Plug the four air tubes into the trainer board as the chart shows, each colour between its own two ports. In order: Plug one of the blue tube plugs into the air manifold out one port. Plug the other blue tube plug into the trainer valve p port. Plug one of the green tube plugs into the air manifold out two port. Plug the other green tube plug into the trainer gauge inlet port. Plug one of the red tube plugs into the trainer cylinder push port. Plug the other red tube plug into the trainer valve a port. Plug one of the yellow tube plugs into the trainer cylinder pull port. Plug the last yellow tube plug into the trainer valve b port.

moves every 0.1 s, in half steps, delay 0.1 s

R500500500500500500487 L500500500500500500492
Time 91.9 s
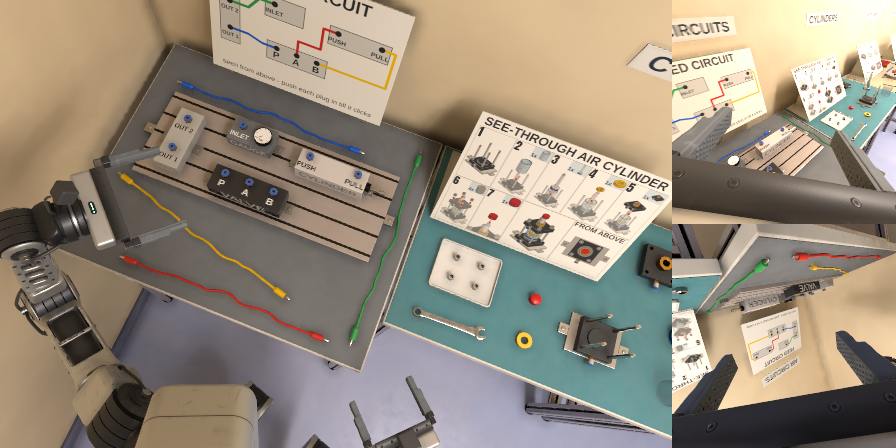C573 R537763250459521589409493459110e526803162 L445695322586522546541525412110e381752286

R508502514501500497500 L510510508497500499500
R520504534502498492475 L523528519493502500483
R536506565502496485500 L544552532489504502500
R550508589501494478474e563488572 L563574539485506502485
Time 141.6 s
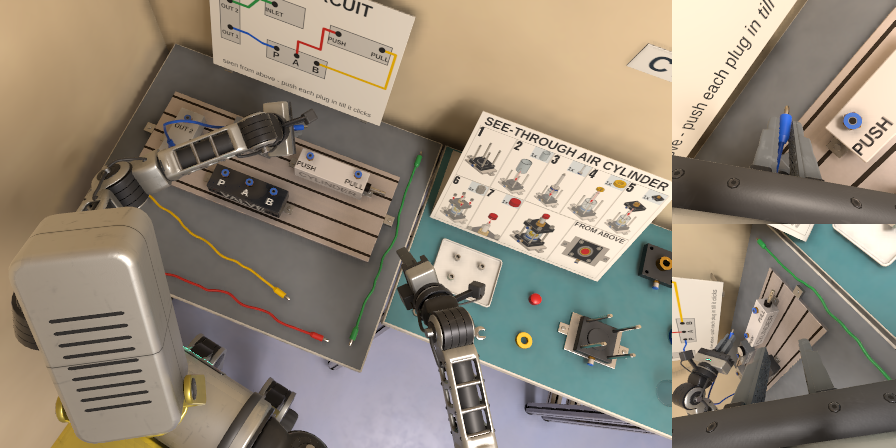C573 R547750312479570569540570441033e570724204 L488775392531581549510549413012e407745339

L444476445518538534500
L444480445516540535500
L446482448514540536500
L445484451514538536500
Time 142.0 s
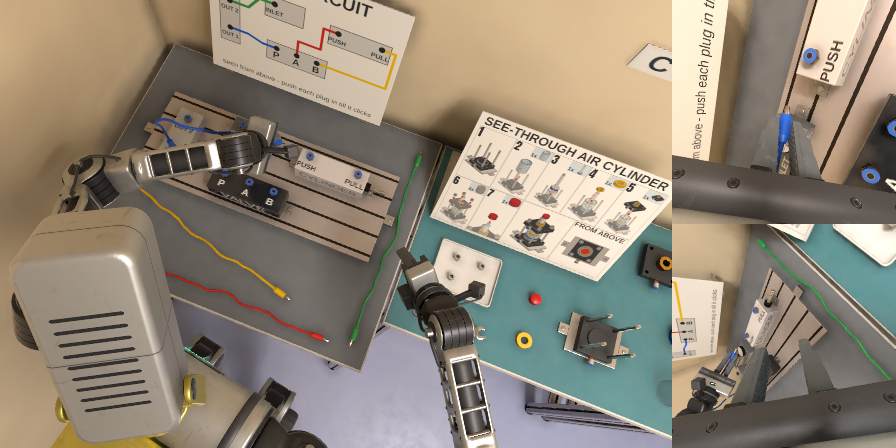C573 R547750312479570569540570441033e570724204 L476770380525582552472557423012e395742340

L446486453514538536500
L449490453514540536500
L452492459513540537500
L454494465513538537500
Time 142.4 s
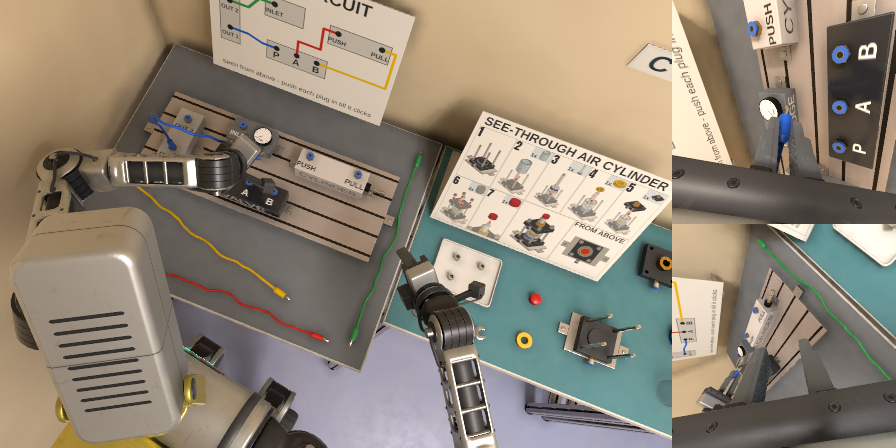C573 R547750312479570569540570441033e570724204 L465767370519581555437553443012e385737341

L458496469511538538500
L461500474511538538500
L465502481511538538500
L470506488509538539500
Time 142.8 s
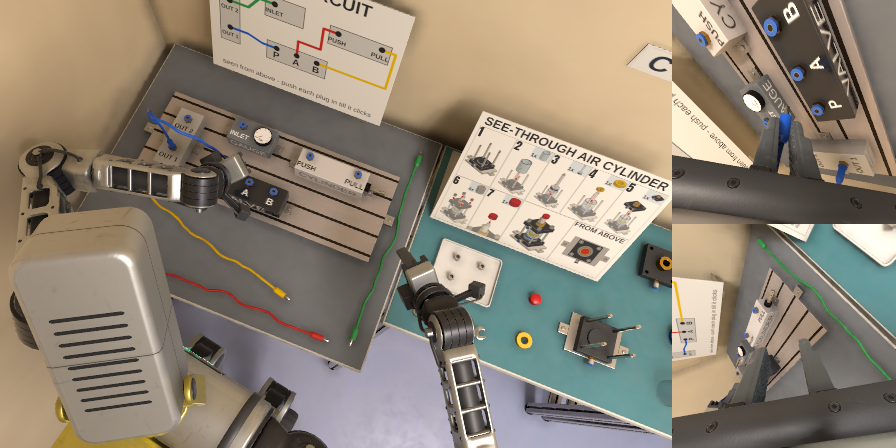C573 R547750312479570569540570441033e570724204 L456766363512581558412535469012e379732341

L475508494508538537500
L480512502508538537500
L486516511507534535500
L490522522504522526500
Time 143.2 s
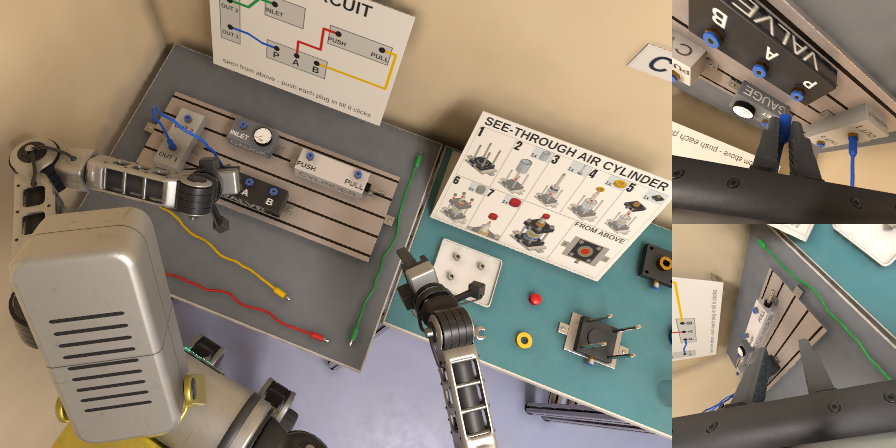C573 R547750312479570569540570441033e570724204 L451769363506580560400509498012e377729341

L495524526503512512500
L497516518
L500506507
L499500503
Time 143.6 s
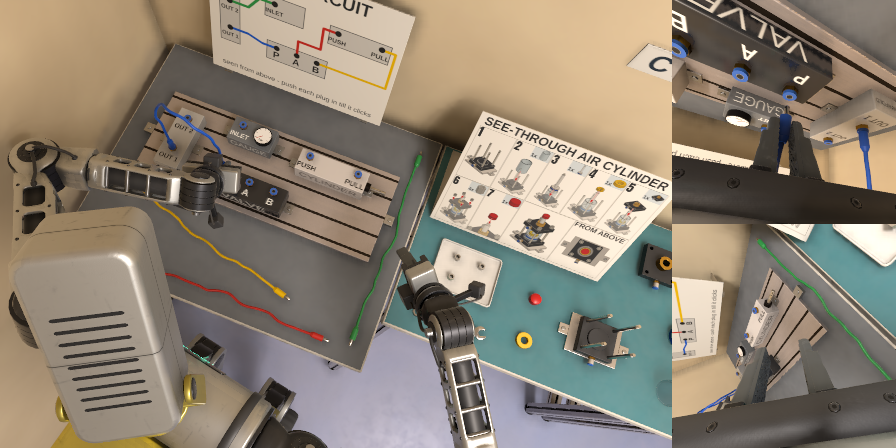C573 R547750312479570569540570441033e570724204 L450773367504579561400500507012e376729341

hold
hold
L501506497498500501500
L500512496498500504500
L499512498
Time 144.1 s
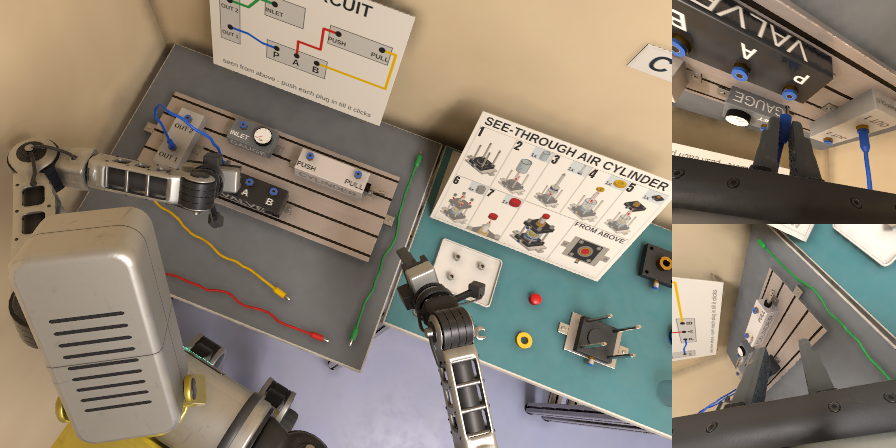C573 R547750312479570569540570441033e570724204 L450773367504579561400500506012e376729341

L500510500
L500512500
L500512500
L499514498
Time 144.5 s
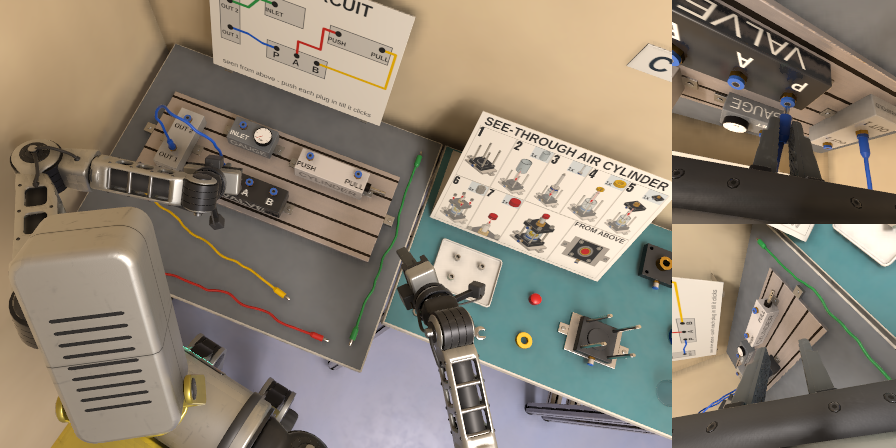C573 R547750312479570569540570441033e570724204 L450776367503580560400499506012e376730341

L499518498
L499522498
L499526498
L499530498
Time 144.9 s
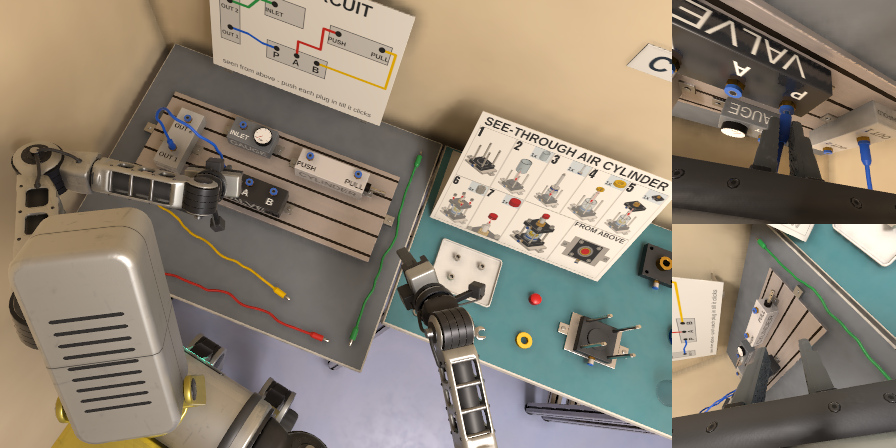C573 R547750312479570569540570441033e570724204 L450778366503579561400499506012e376731340

L499536498
L500532496
L498528497
L499518498
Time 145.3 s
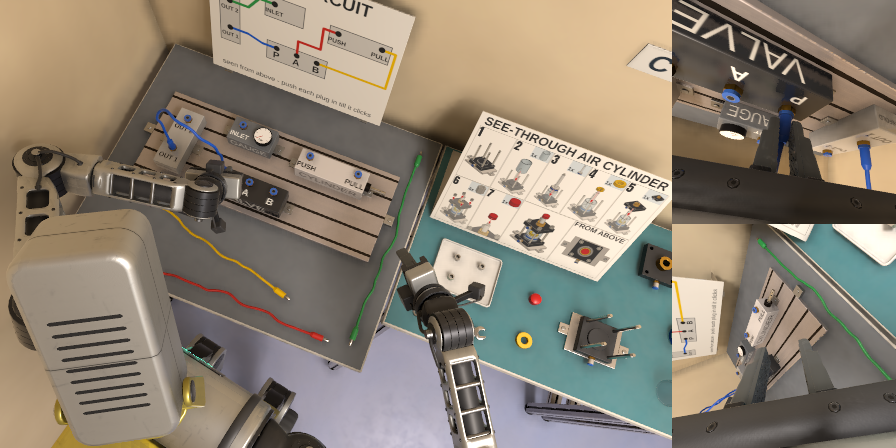C573 R547750311479569569540570441033e570724204 L450779366503578563400499506012e377732340

L499508498
L500502500
L500498500
L500496500
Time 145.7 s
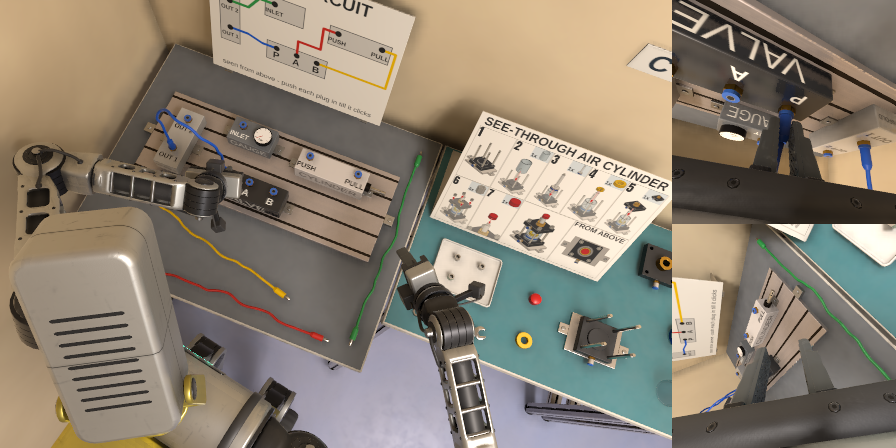C573 R547750312479570569540570441033e570724204 L450779367503579561400499506012e377731340

hold
hold
L500496500500500500521
hold
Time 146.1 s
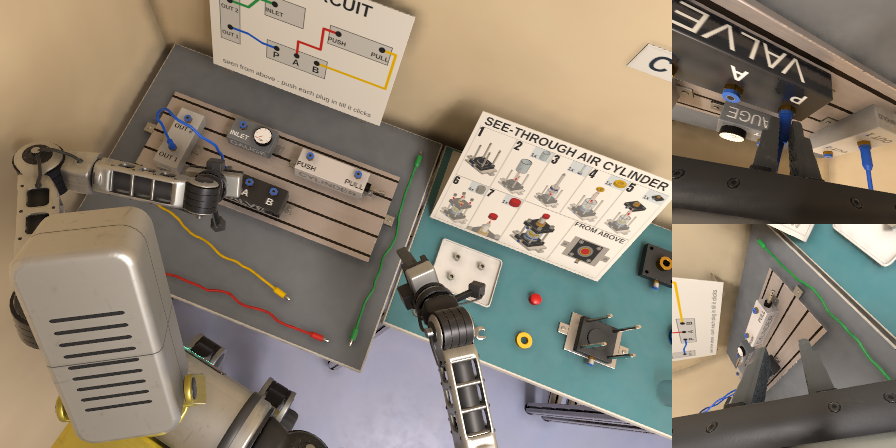C573 R547750312479570569540570441033e570724204 L450779367503580560400499507012e376731340

L499498498
hold
L498490489
L498468473
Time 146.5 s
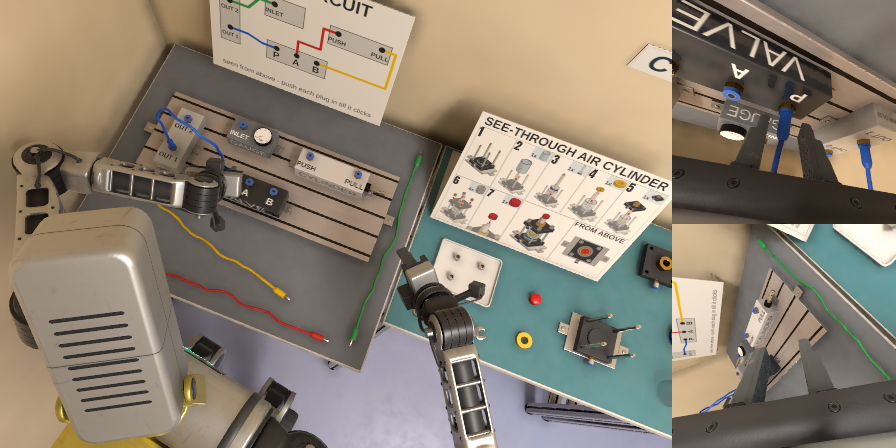C573 R547750312479570569540570441033e570724204 L449779366503580560400499507033e376731340

L504454463499500498500
L514454461498500497500
L530460449493502492500
L549464426486504488500
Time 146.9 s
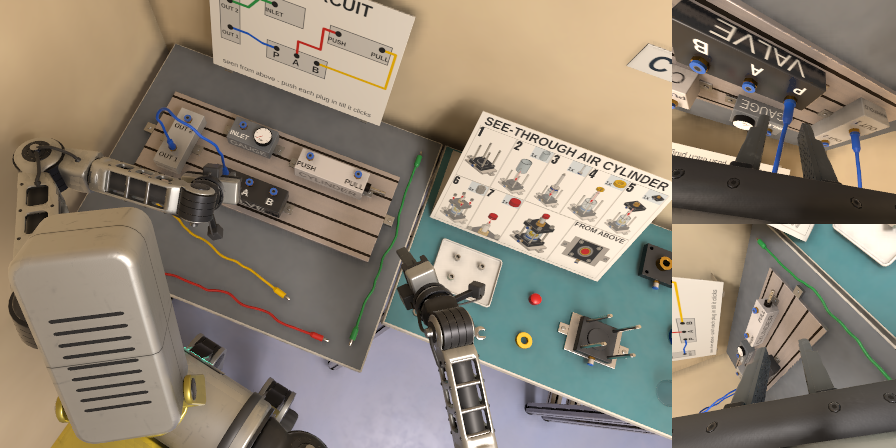C573 R547750312479570569540570441033e570724204 L451769358505581559400501507033e378729342

L564478408480506482500e558498515
L573502403475510478500e556506508
L577522403469510474500e548528499
L577534403466510474500
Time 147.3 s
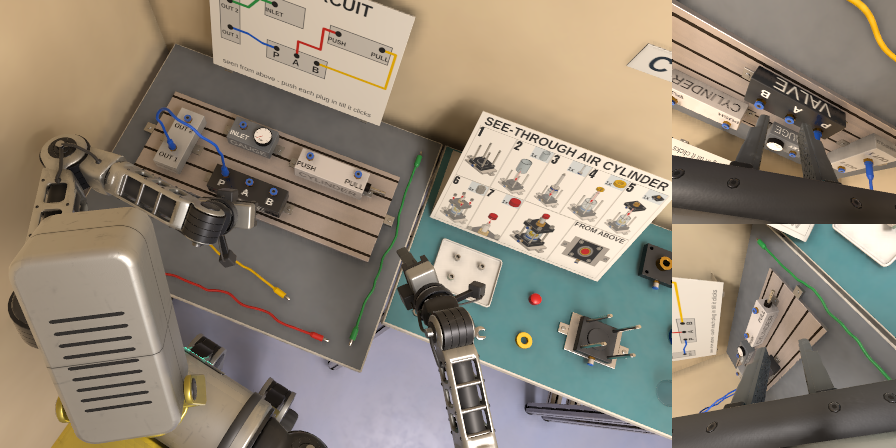C573 R547750312479570569540570441033e570724204 L466767339520587545402517511033e389729344

L578536405463508473500
L578536405460504472500
L577536406459500471500
L575534407459498471500
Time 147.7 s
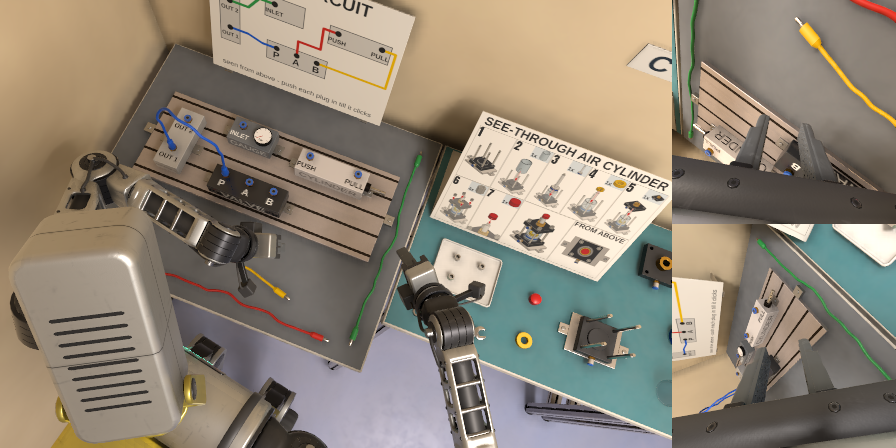C573 R547750312479570569540570441033e570724204 L483774318540590518408539507033e398740342

L571528409458496472500
L568524415456492473500
L563520423456488473500
L559518428457486474500
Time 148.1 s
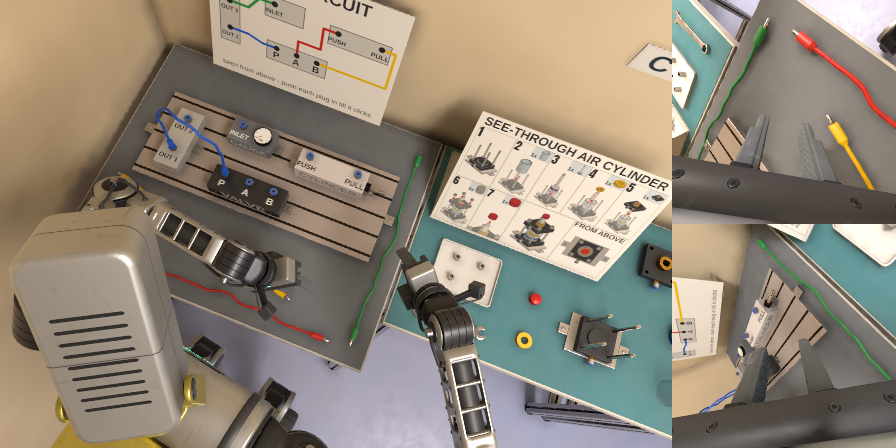C573 R547750312479570569540570441033e570724204 L498780299557582493418556487033e404752334

L556516434458482476500
L554514438459480478500
L549512445458478481500e501558432
L546512452459476482500e496560419
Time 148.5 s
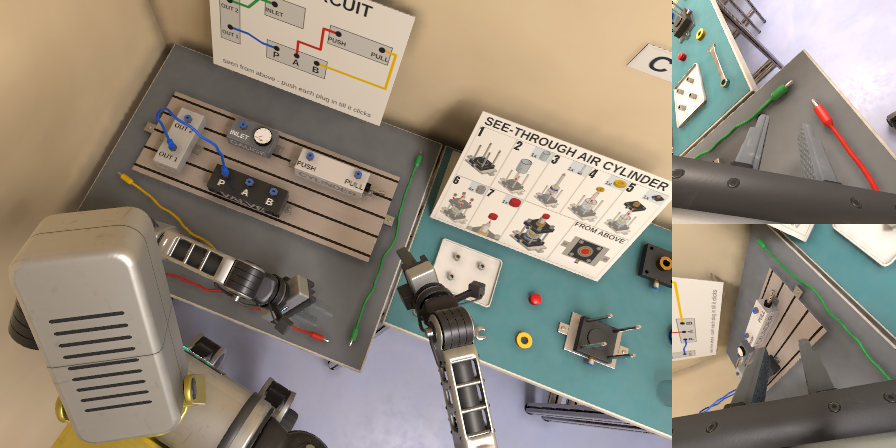C573 R547750312479570569540570441033e570724204 L510783284572566478432560458033e406764323

L538512461463478485500e493550422
L526510473473482490500e494534443
L513508487485488495500
L505504497
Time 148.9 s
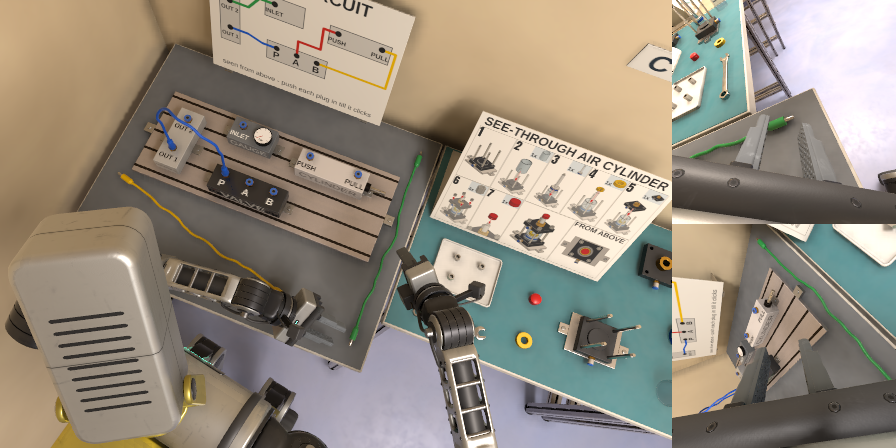C573 R547750312479570569540570441033e570724204 L518785277581553475445553435033e406775308

L502502499499498498500
L500500500
hold
B500500503
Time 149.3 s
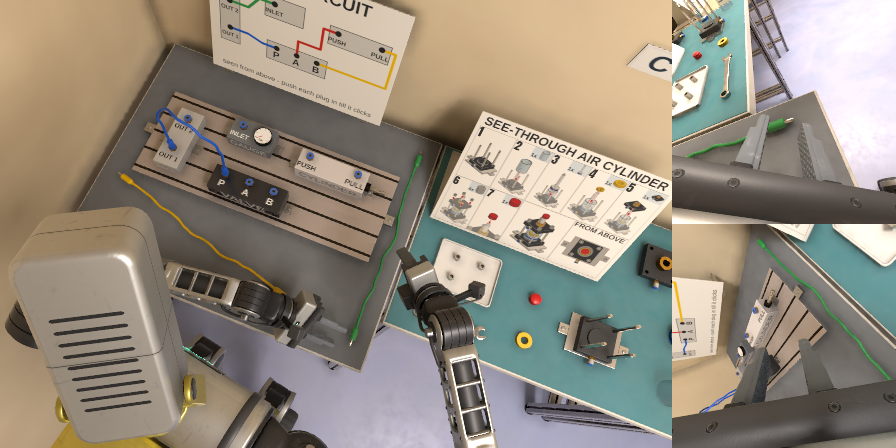C573 R547750312479570569540570441033e570724204 L518786277582552476447553434033e405776306

B501500513
B501500526
R499500503 B501500539
B502500551
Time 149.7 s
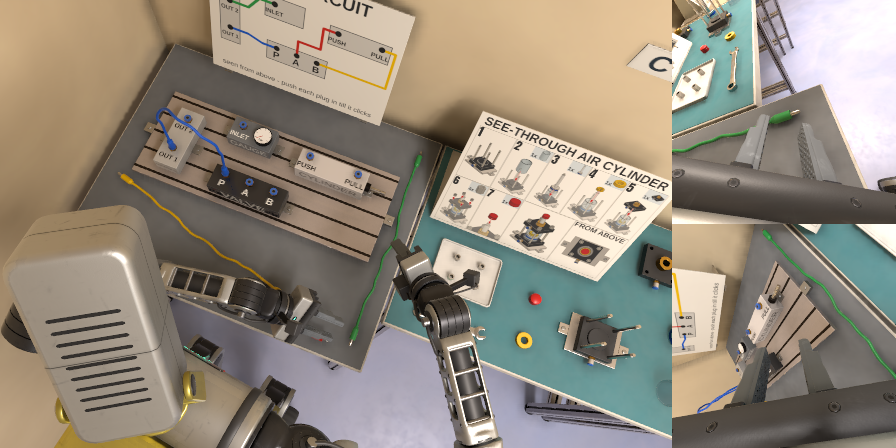C573 R544750316477570568542570442033e571724209 L516786280583552479449553432033e403776305

R498500501 L498500501 B503500560
B503500567
R498500501 B503500572
B503500575
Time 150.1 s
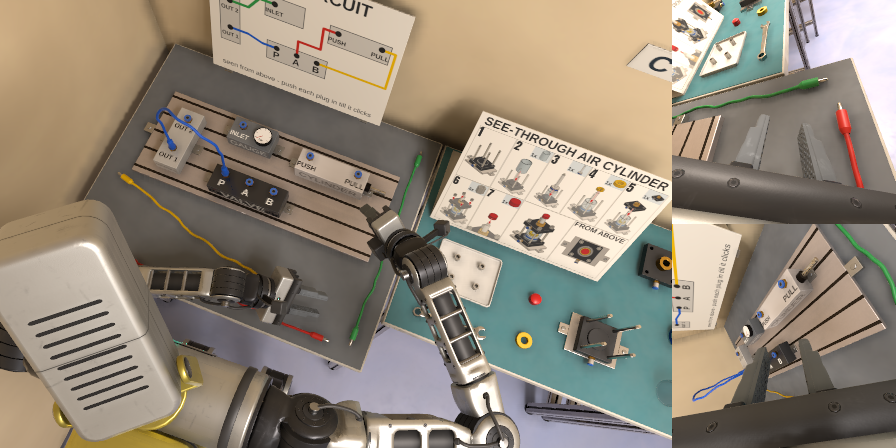C573 R526750336463570562553570452033e574724233 L506786295585552496464553423033e391776297

B503501575
B503501571
B503500565
B502500557
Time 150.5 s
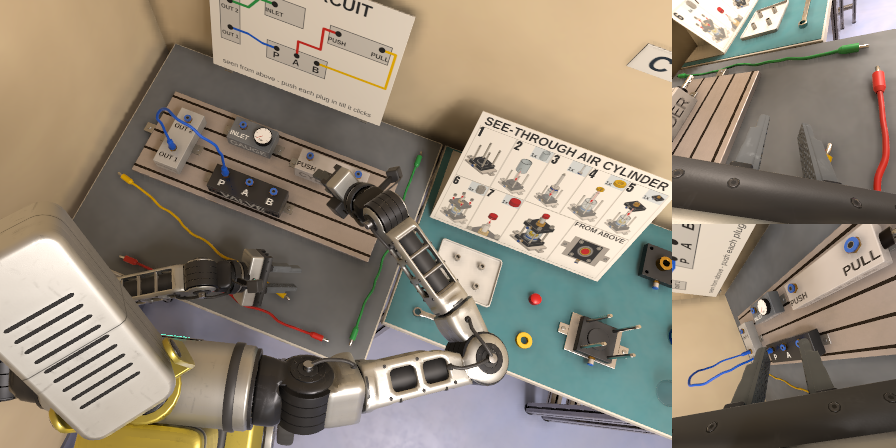C573 R502750353451570552562570465033e572724263 L492786308584552515482553417033e379776285

B502500547
B502500535
R502500499 B501500523
hold
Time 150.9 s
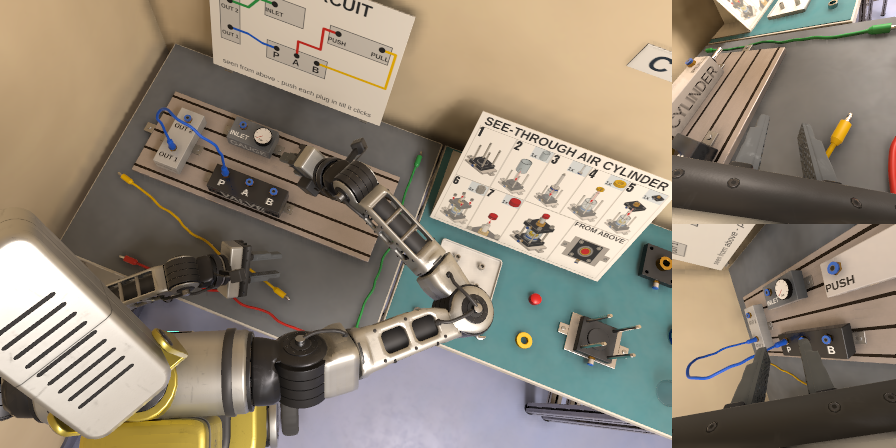C573 R488750360445570546566570473033e567724283 L483786314582552525492553416033e373776276

R503500498 L502500499
R502500499
hold
hold
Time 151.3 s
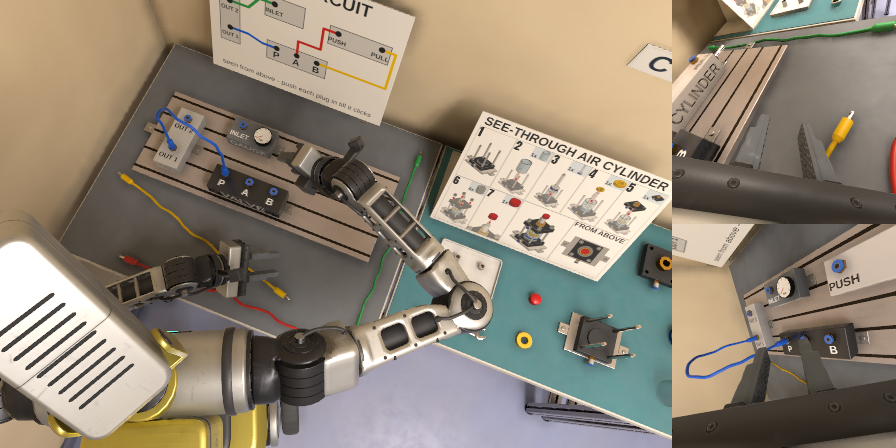C573 R486750360444570545566570474033e566724284 L482786315581552527494553415033e373776275

hold
hold
R508504505497510502500
R515510510492522502500
R518516519489536504500
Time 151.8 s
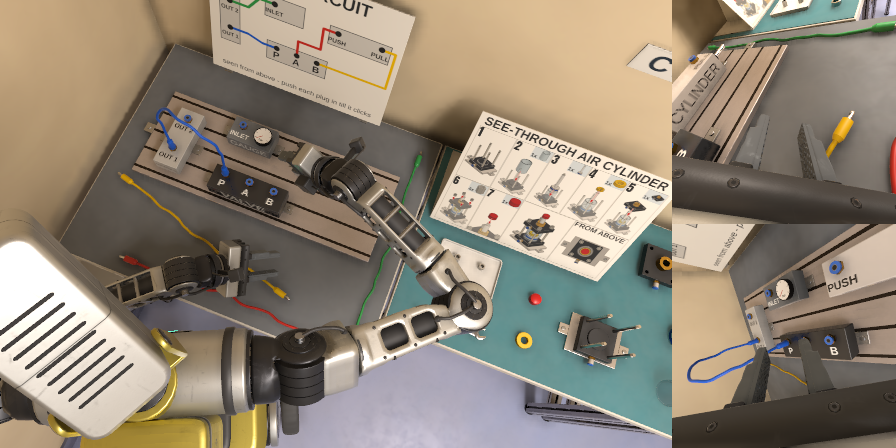C573 R487751361445570546565570471033e566724284 L482786315581552527494553415033e373776275

R516520530486546508500
R511522538487550510500
R504522542488552512500
R502520546489552513500
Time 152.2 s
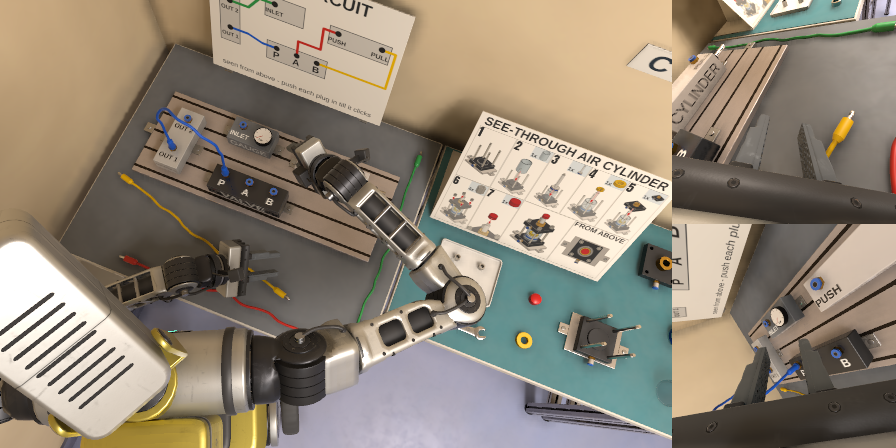C573 R490755368459572556545569444033e564727287 L482786315581552527494553415033e373776275

R502522546490552515500
R502522543493550516500
R506522541494550517500
R513520537496550521500
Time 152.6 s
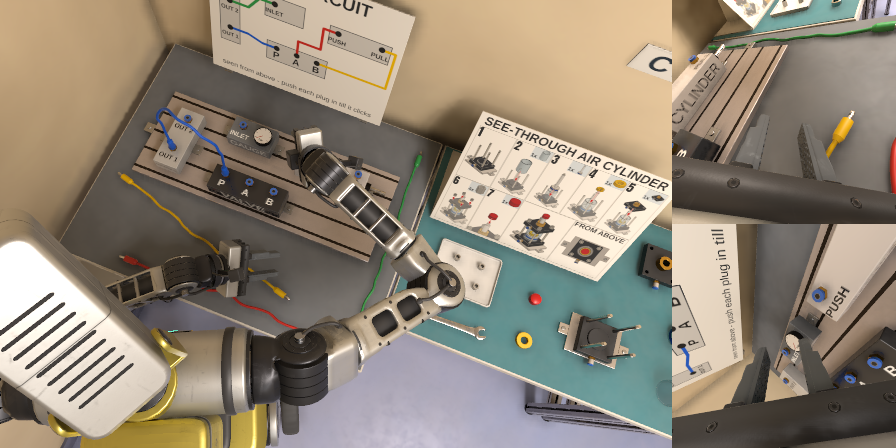C573 R490760377473572564512568428033e558735294 L482786315581552527494553415033e373776275

R519520533496550521500
R530520527497548523500
R536522521498548524500
R546520515500548523500
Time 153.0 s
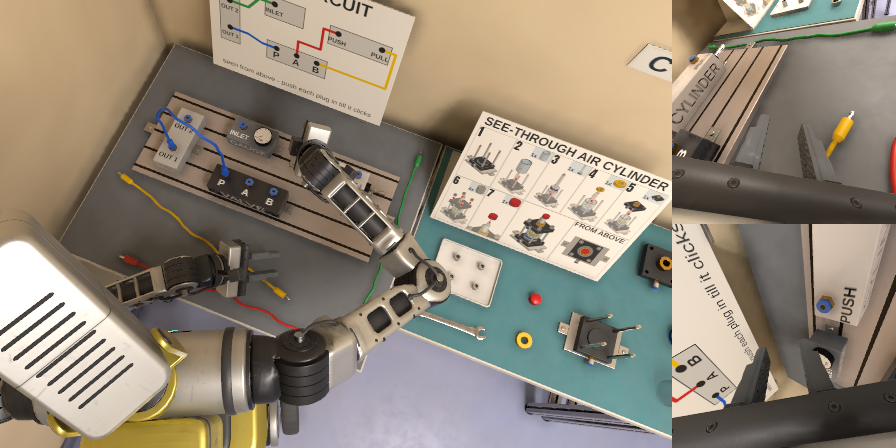C573 R496765384486571569473565429033e553741296 L482786315581552527494553415033e373776275

R556522508501548525500
R568522501502546527500
R574522496502546527500
R582520489502546527500
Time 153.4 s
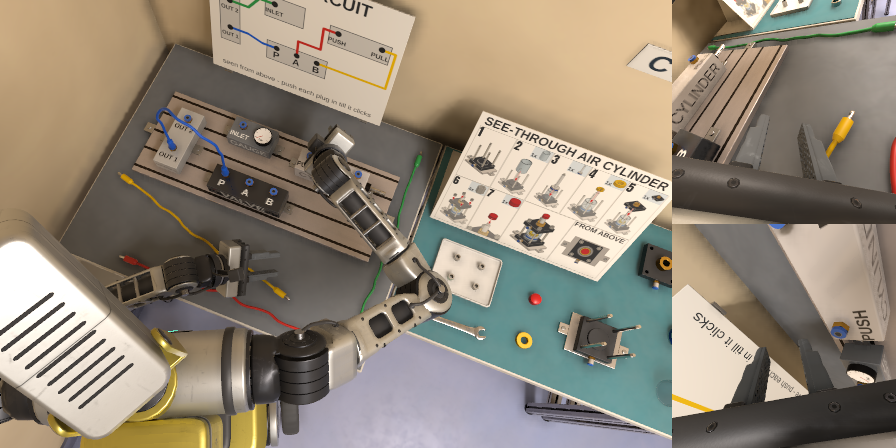C573 R509769386498569573438556445033e554744292 L482786315581552527494553415033e373776275

R589522485502546527500
R594524482505544527500
R599524478506544529500
R601524477506544529500
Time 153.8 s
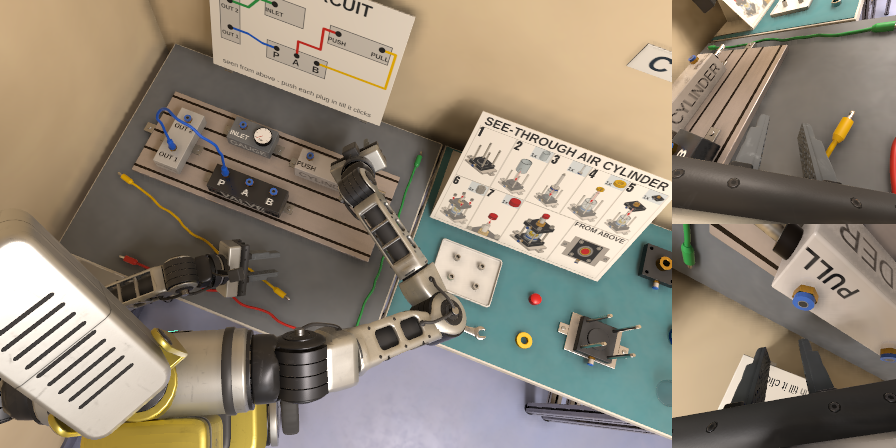C573 R528774382508568573413541471033e560742282 L482786315581552527494553415033e373776275

R599526478506544529500
R593528480506544529500
R588528483507546528500
R577528492507546528500
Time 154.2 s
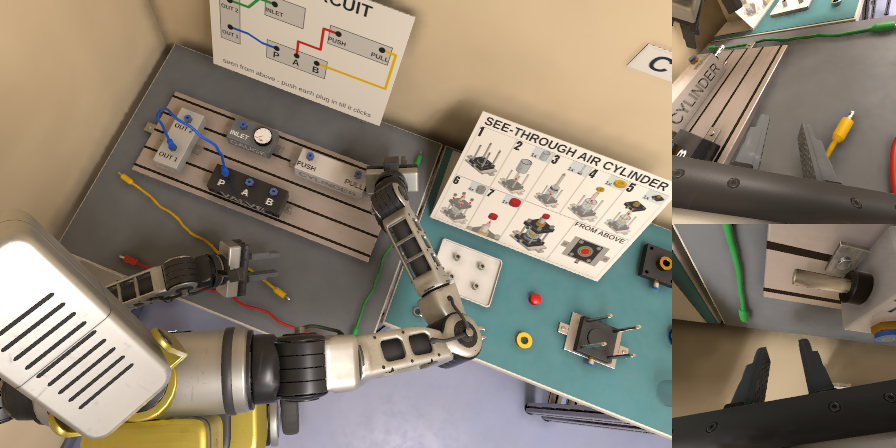C573 R549780378517567572402520504033e565738272 L482786315581552527494553415033e373776275

R564528499507542528500
R544526507506532522500
R525520511503520512500
R510510508501510506500
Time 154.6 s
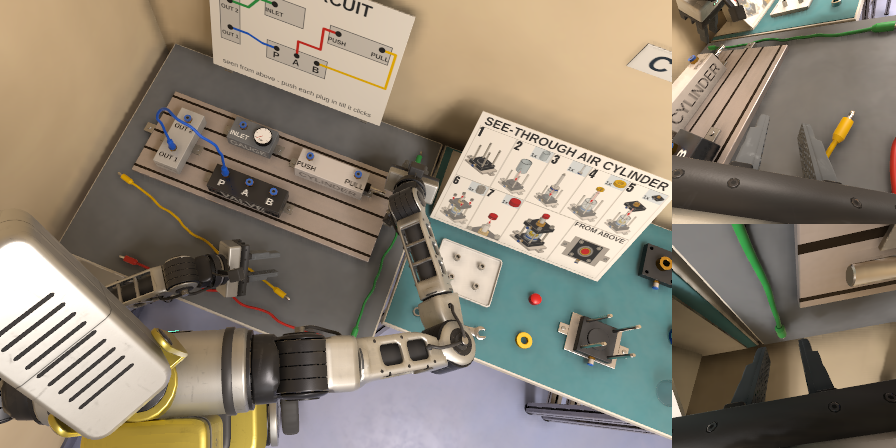C573 R561786378524568570405501531033e564742269 L482786315581552527494553415033e373776275

R501504502
hold
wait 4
R501498502
hold
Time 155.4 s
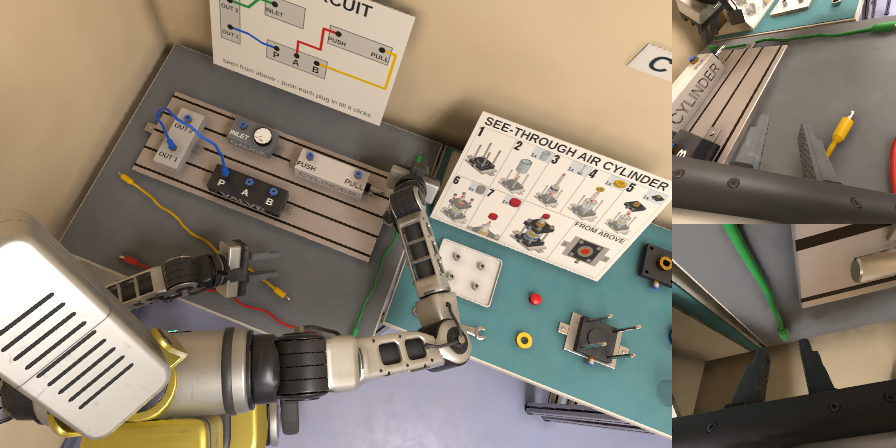C573 R562787379525568569406500534033e563744270 L482786315581552527494553415033e373776275

hold
hold
R505514516500500500495
R509530532
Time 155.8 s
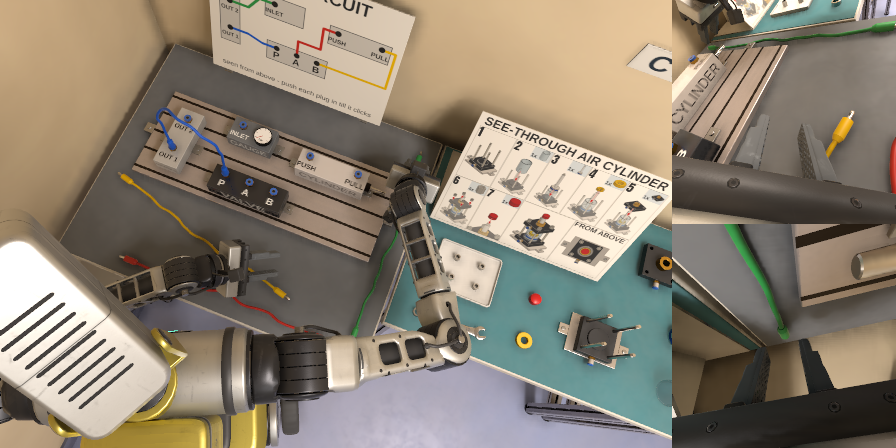C573 R562786379524568569406500534033e563744270 L482786315581552527494553415033e373776275

R511538538
R510532533
R508522521500502500500
R504512511
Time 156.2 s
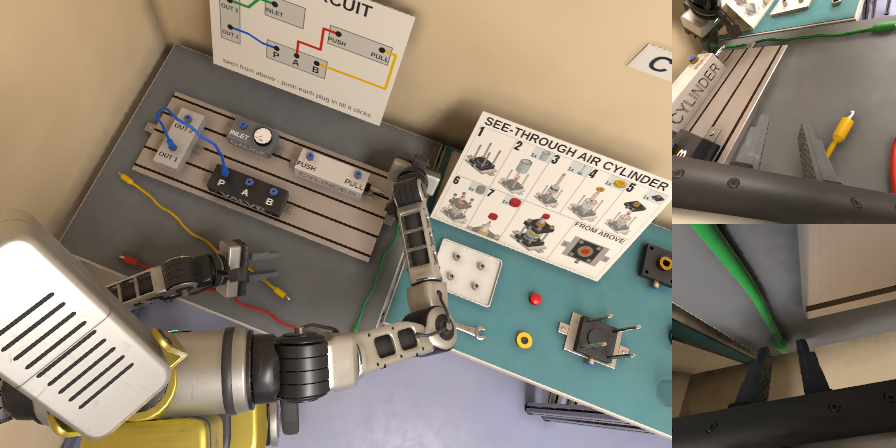C573 R565794387525568569406500534028e558749276 L482786315581552527494553415033e373776275

hold
hold
hold
R500500500500500500472
hold
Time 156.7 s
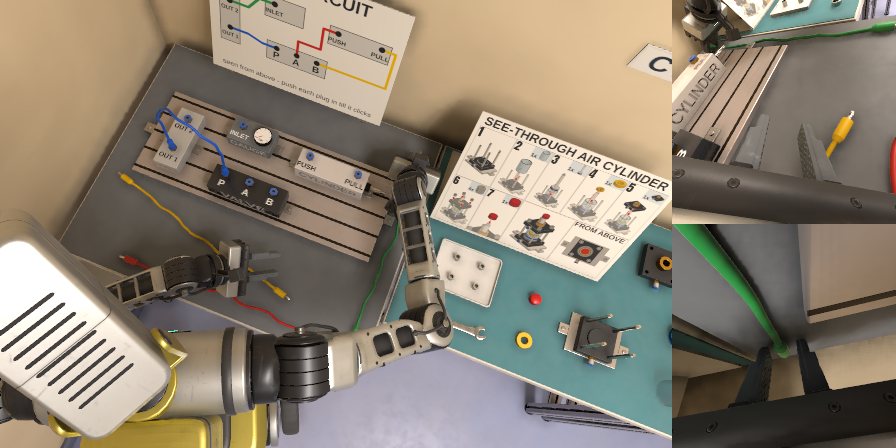C573 R565795388525568569406500535028e557751278 L482786315581552527494553415033e373776275

hold
hold
hold
hold
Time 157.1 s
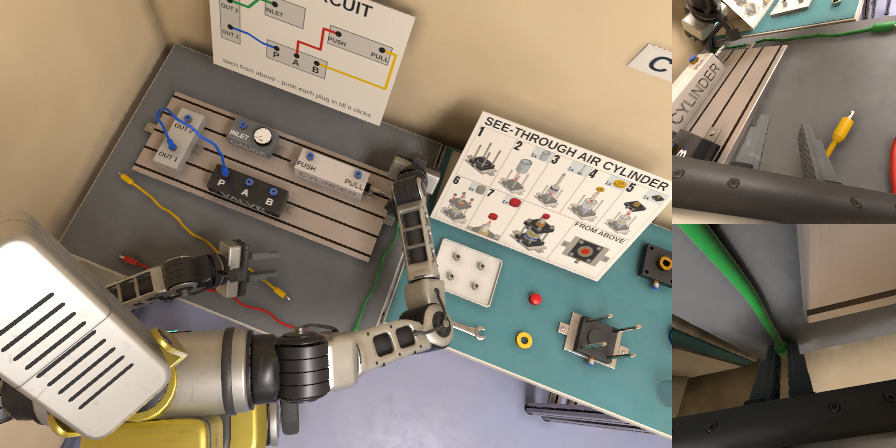C573 R565795388525568569406500535010e557751278 L482786315581552527494553415033e373776275

hold
hold
hold
R496478498499500503500
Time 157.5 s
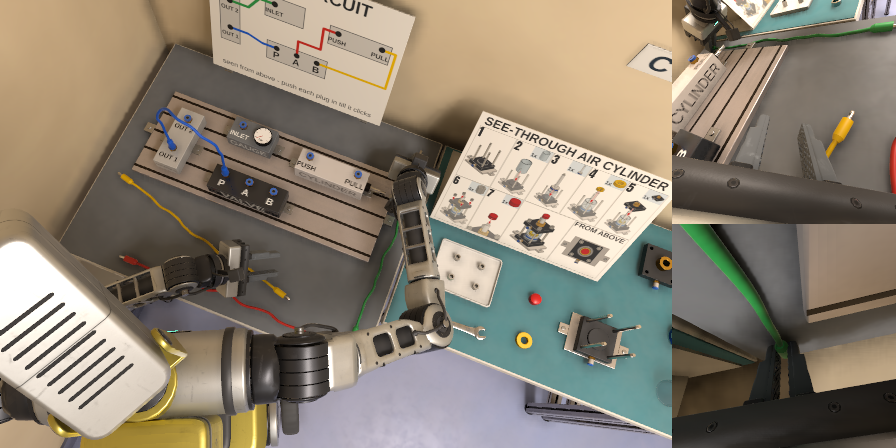C573 R565795387525568569406500535011e557751278 L482786315581552527494553415033e373776275

R486450492501502509500
R469428483502506527500
R452420475503512545500
R433412470501514553500e524468481
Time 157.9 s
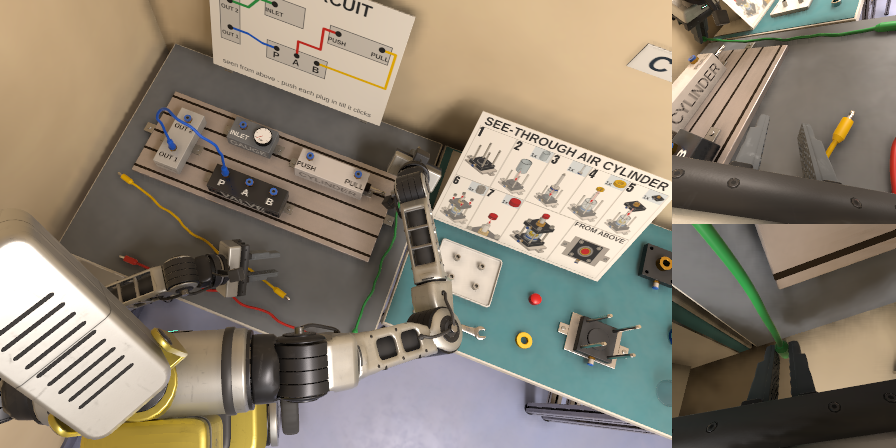C573 R560783385518570569408486538012e560747276 L482786315581552527494553415033e373776275

R417412466499514554500e518474487
R405416466496514551500
R396424466492516549500
R388430471490516546500
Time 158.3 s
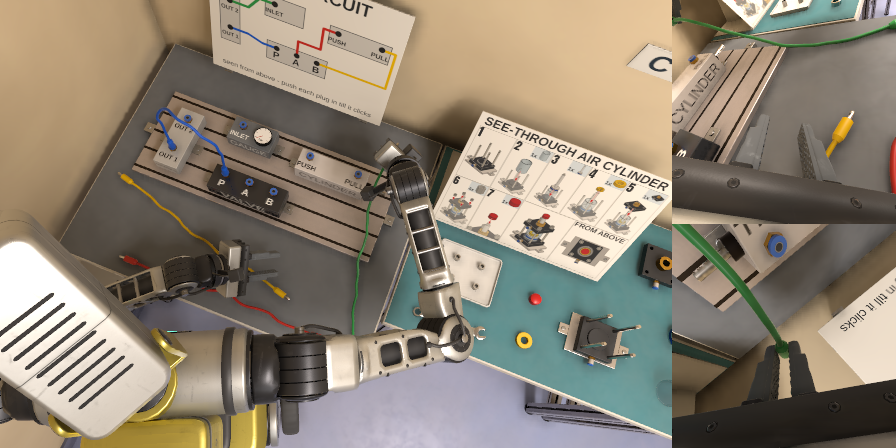C573 R542765377497574567425454547012e563742273 L482786315581552527494553415033e373776275

R383436476489514544500
R378444482486514543500
R373452487483514542500
R370460493481516542500
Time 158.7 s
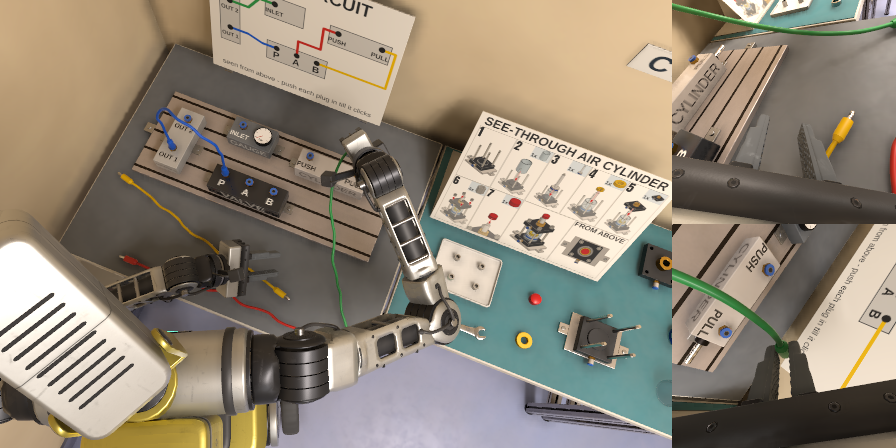C573 R517752372481576561448439560012e559745282 L482786315581552527494553415033e373776275

R369468499480516540500
R370476508479516538500
R370486512476514538500
R370496519474514534500
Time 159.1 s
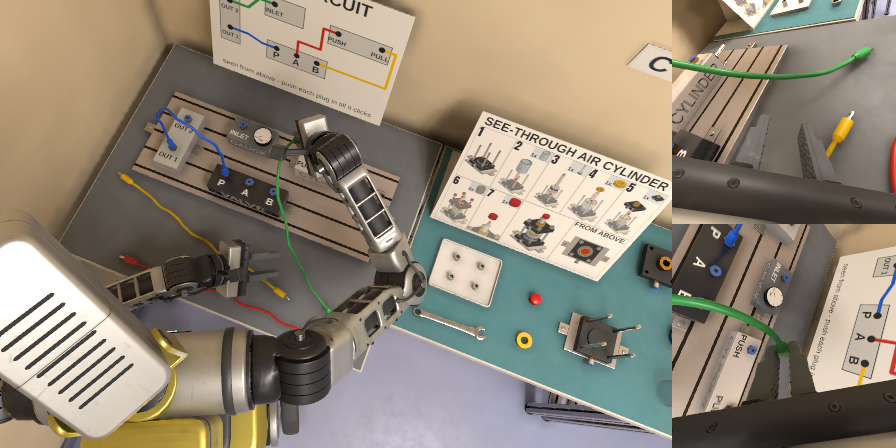C573 R488745373464577552475438575012e545749299 L482786315581552527494553415033e373776275

R372502527471516533500
R373512533468516533500
R378522538467516531500e398508540
R385532545465518530500
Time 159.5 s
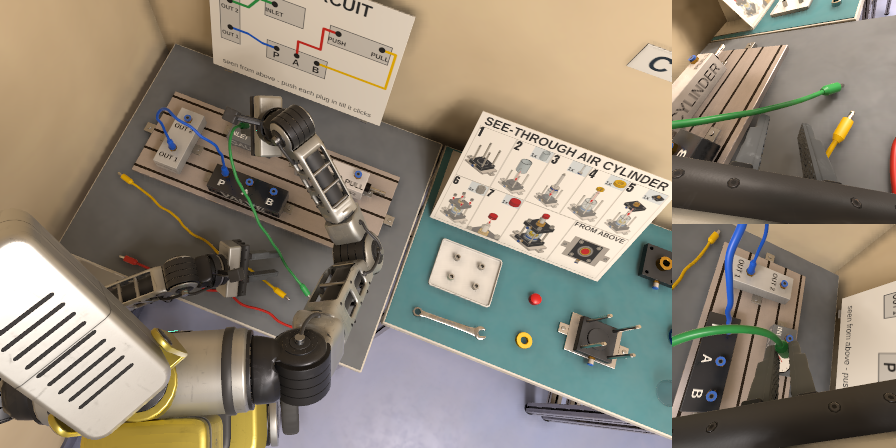C573 R460747379450578539498454589012e524751313 L482786315581552527494553415033e373776275

R388538550462518530500
R401546552461516528500
R412550552459516525500
R428556552467512519500
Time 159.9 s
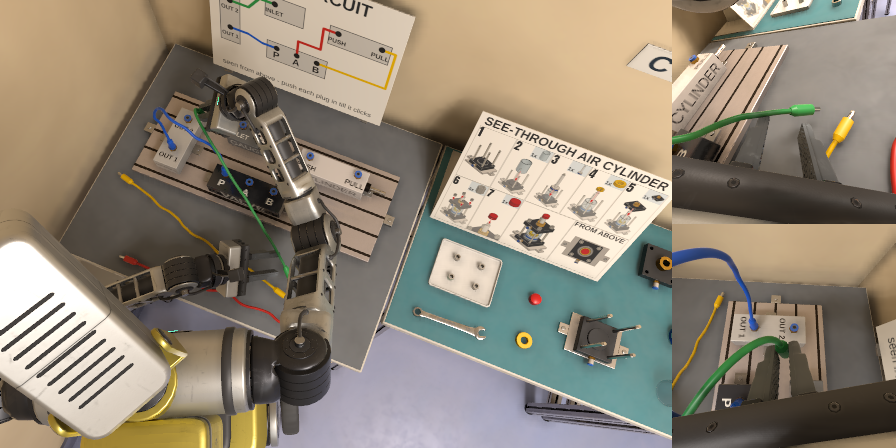C573 R437756389438575522516484597013e503749320 L482786315581552527494553415033e373776275

R439562550479508512500
R456564543490506506500
R476558530497504502500
R494546517
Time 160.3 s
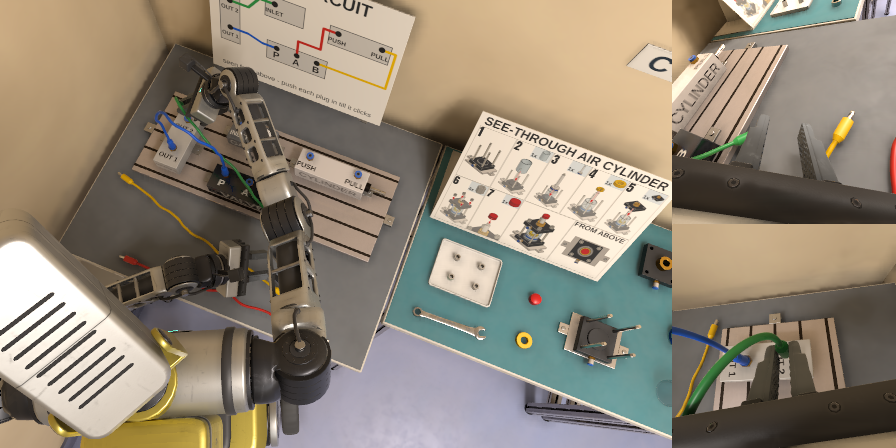C573 R424769398433573514521501598013e488740324 L482786315581552527494553415033e373776275

R503524510
hold
hold
hold
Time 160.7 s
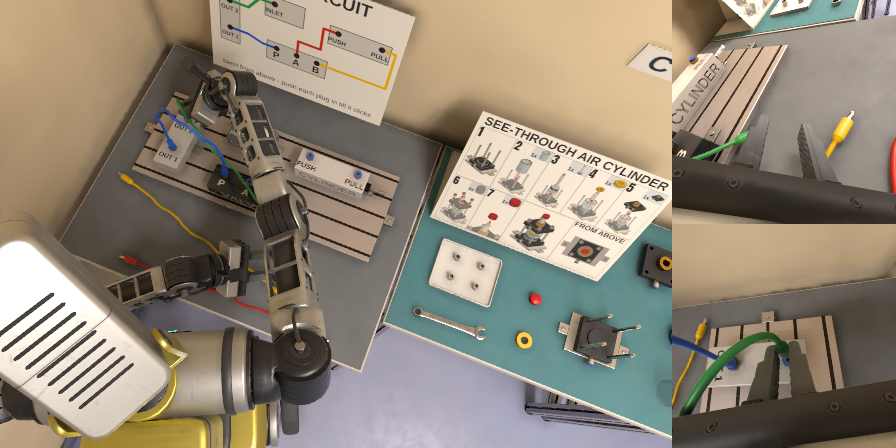C573 R424773400433573515522500598013e486738324 L482786315581552527494553415033e373776275

hold
hold
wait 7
R502506499499500503500
R504512500
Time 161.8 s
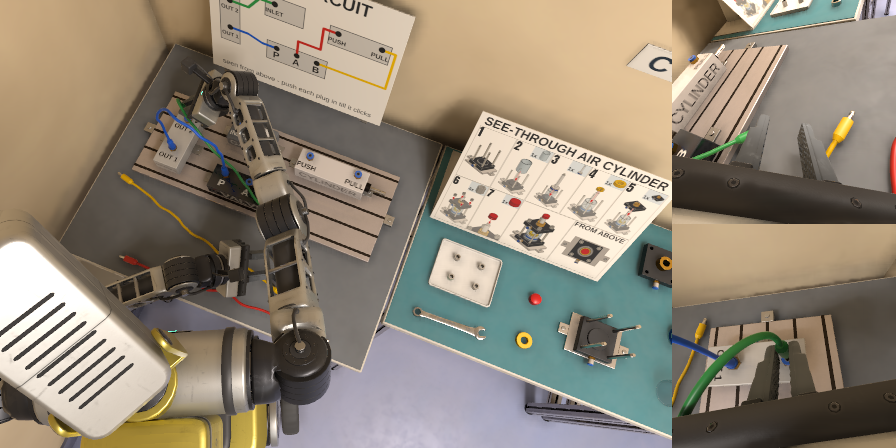C573 R424773400433573515522500598013e486738324 L482786315581552527494553415033e373776275

R503512501499500503500
R500508500
R500508500
R500510500
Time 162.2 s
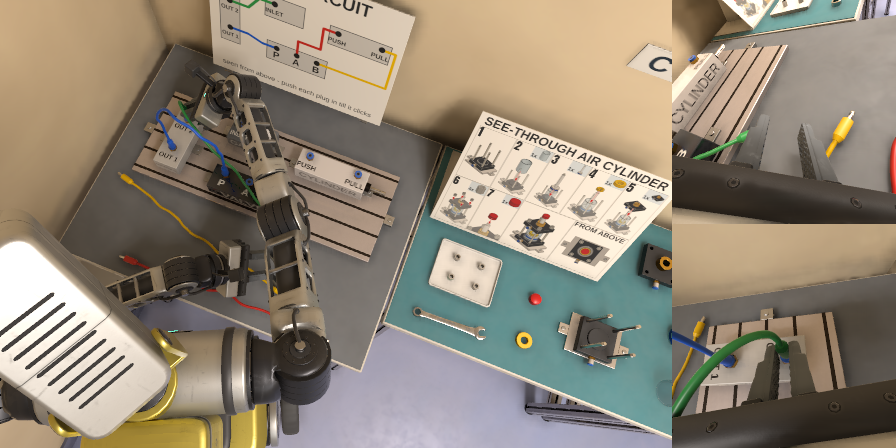C573 R425776400432572514522501598013e487739324 L482786315581552527494553415033e373776275

R500514500
R500518500
R503524501
R503528501
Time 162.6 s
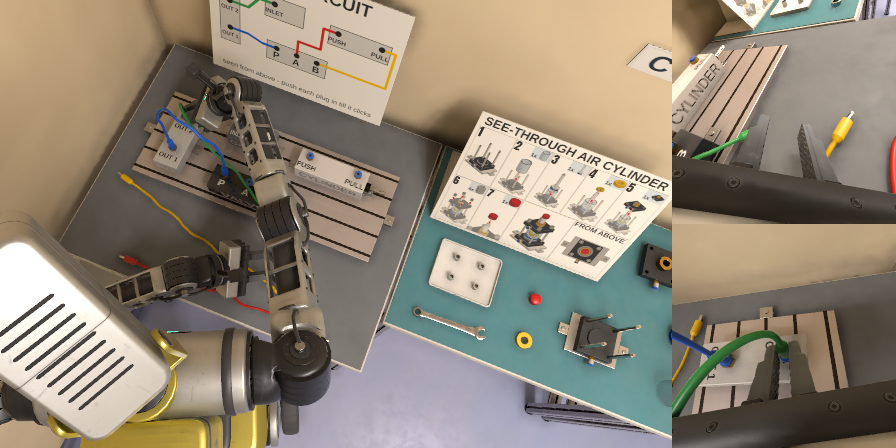C573 R425778400431571514521501598012e486739324 L482786315581552527494553415033e373776275

R504530500
R505536501
R505536501
hold
